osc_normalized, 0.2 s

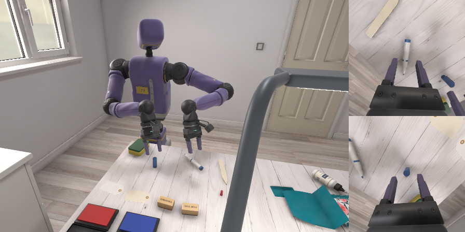R 374 123 839, 27 23 -93, 66 -75 0, 44. L 319 288 838, 24 23 -94, 71 -71 0, 40. Camera 996 331 1290, -89 -18 -41, -21 98 3

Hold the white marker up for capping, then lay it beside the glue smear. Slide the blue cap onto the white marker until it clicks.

[0.024, 0.022, -0.136, 0.000, 0.000, 0.000, -0.29, -0.003, 0.001, -0.166, -0.029, 0.031, 0.000, -0.18]
